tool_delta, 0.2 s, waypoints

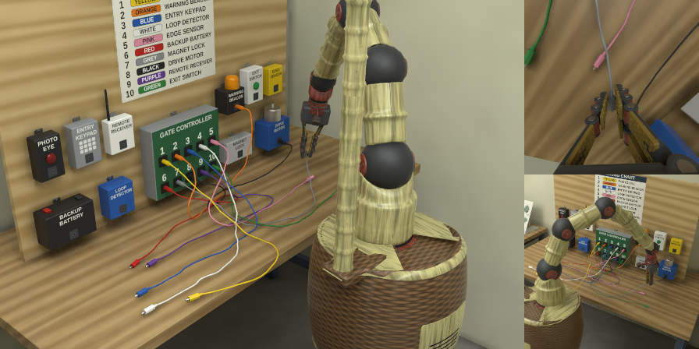R 152 884 2033, -15 98 15, -99 -15 0, 12. Base. Camera 1733, 0 43 90, 100 0 0

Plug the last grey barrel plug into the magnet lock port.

R503532503492503483488 B500500500
